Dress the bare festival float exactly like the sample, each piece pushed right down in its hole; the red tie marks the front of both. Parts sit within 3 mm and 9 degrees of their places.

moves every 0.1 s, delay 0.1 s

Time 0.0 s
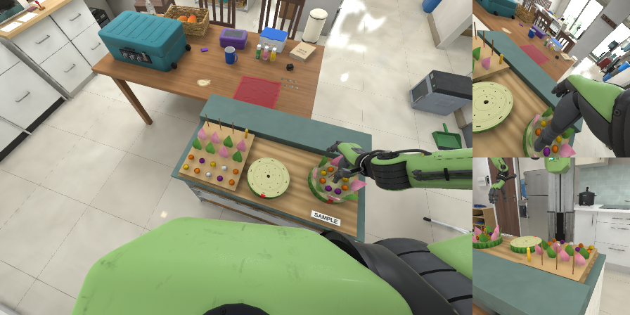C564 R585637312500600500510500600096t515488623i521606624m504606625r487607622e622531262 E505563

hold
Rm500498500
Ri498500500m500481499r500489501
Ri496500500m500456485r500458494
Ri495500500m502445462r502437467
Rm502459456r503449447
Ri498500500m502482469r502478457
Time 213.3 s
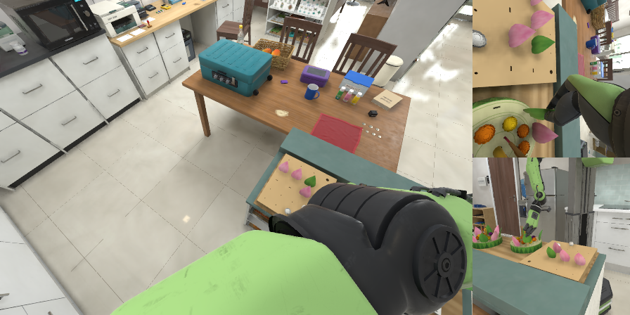C558 R629691311554582478495529596000t515537624i517554626m506545563r490543556e614580263 E472558

R501504500
R500504500
R499504500
R499505500500500500500
R500505500
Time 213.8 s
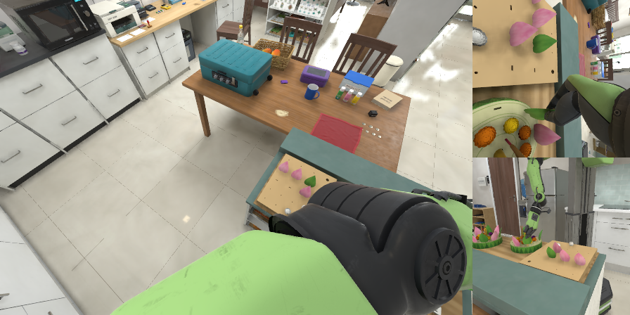C558 R629693311554582478495529596000t515537624i517554626m506545563r490543556e613583261 E472558

R500506500
R499506500
R499506500
R500505501
R500505501
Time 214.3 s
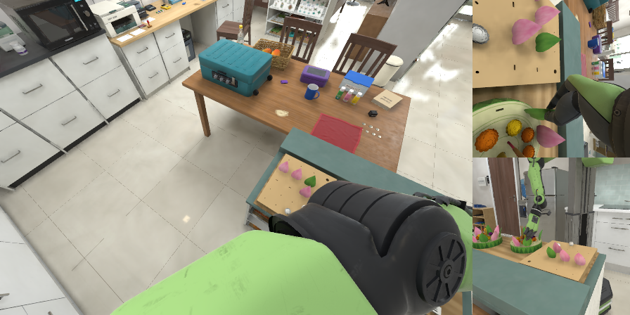C558 R629696311554582478495529596000t515537624i517554626m506545563r490543556e611587259 E472558

R500503500
Rt504512496
R500500500
hold
hold
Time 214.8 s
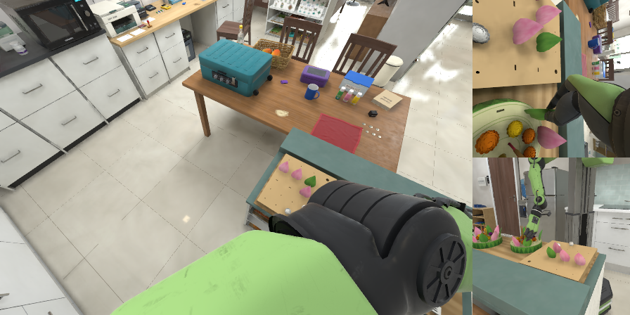C558 R629697312554581478495529596000t515537624i517553626m506545563r490543556e611588259 E472558

hold
hold
hold
Rt502507498i500493498
Rt500501500i500499500
Rt500499500i500501500
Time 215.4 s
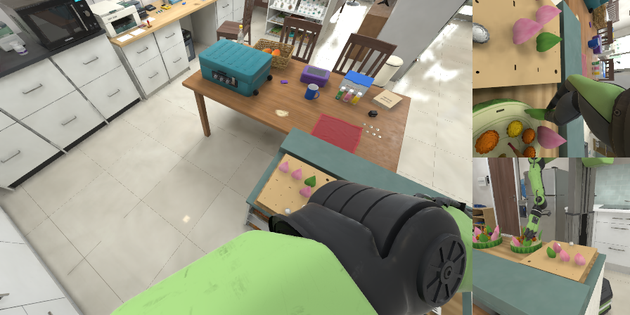C558 R629697312554581478495529596000t515537624i517554626m506545563r490543556e611588259 E472558

Rt501498500i501502500
Rt501497500i500504500
Rt501494500i499508500m500500502r500499502
Rt500494500i499507499m500499505r500499505
Rt500498500i499505499m500499504r500497506
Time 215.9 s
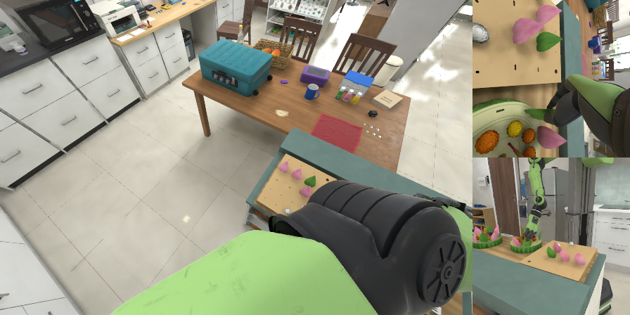C558 R629697311554582478495529596004t515533625i517558626m506545563r490543556e610588259 E472558

Rm500499507r500498507
Rr500499505
Ri499500500m500500505r500500504
hold
R500497502m500500502
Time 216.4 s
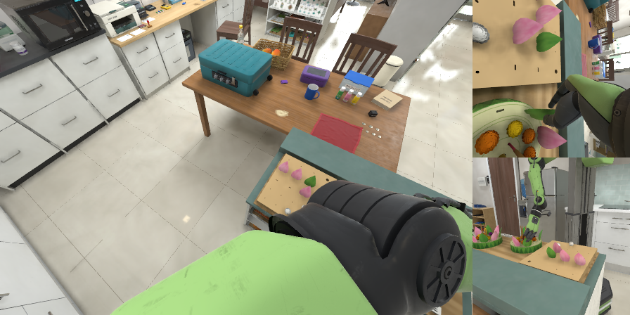C558 R629697312554582478495529596008t515531625i516563625m506543572r490540565e611588259 E472558

R499491504
R499485506501499500500
R498482507
R495482509501499499500
R488485513501499497500
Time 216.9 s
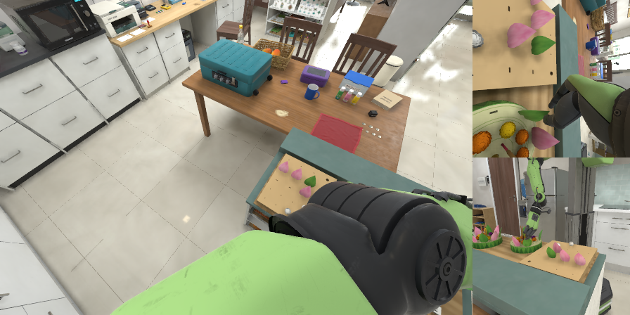C558 R629692314554582480494528596007t515531625i515563625m507543574r490540566e613582263 E472558

R482489517502501495500
R477494522505507494500
R474497525506513494500
R473499527506516495500
R473499528504517496500
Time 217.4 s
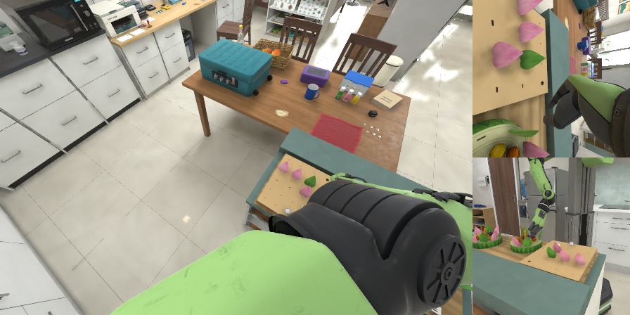C558 R620687324558578479505522597007t515531625i515563625m507543574r490540566e611587265 E472558

R472500530502518497500
R470500533499518498500
R468499537496517500500
R466499538494516502500
R465500539493514504500
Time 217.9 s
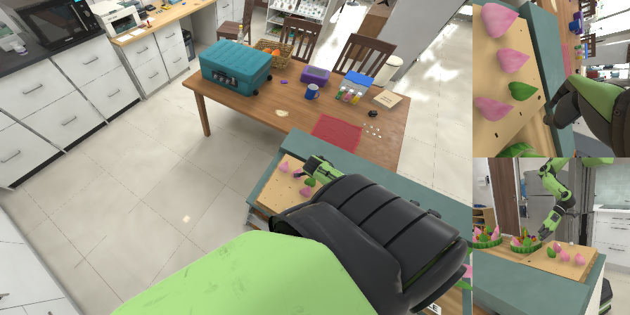C558 R604687339553576462536520591007t515531625i515563625m507543574r490540566e593610273 E472558

R466501538493512506500
R469504535493511507500
R474507529494509508500
R482510520496506506500
R491510511498503504500
